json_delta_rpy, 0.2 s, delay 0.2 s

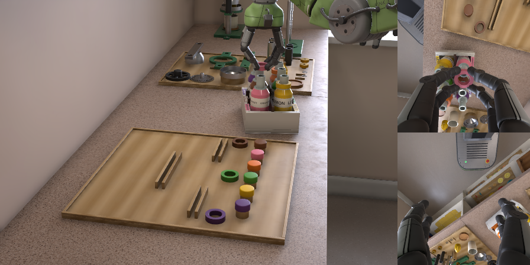R 356 -156 219, 0 0 -100, 0 100 0, 126, tips 18 -74 147, 18 74 147, -18 74 147, -18 -74 147. L 506 143 175, 0 0 -100, 66 75 0, 11, tips 19 14 146, 18 -13 146, -18 -14 146, -18 15 146. Base. Camera -437 1155 591, 70 -60 -40, -65 -76 0

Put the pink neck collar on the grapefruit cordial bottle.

{"left": {"position": {"x": -0.2, "y": -0.7, "z": -9.5}, "grip": 0.00}}
